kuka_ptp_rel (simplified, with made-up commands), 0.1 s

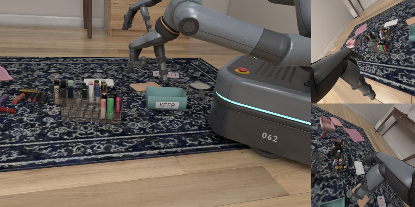R joints 72 26 -73 75 -137 68 -109, 601 68 326, 0 0 -100, 100 0 0, 96, tips 17 -13 122, 29 106 124, 6 107 125, -18 107 121. L joints -29 14 39 118 -131 73 145, 339 440 279, 0 0 -100, -100 0 0, 71, tips 17 13 122, 29 -105 124, 6 -44 76, -13 -40 68. Torso joints 104. Camera -45 1129 530, 41 -82 -39, -87 -48 8

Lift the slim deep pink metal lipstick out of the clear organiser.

R: GRIP(85.3)
R: SET_middle({middle_x 0.0, middle_y -25.3, middle_z -13.0})
R: SET_ring({ring_x 3.0, ring_y -32.0, ring_z -6.0})
L: GRIP(71.1)
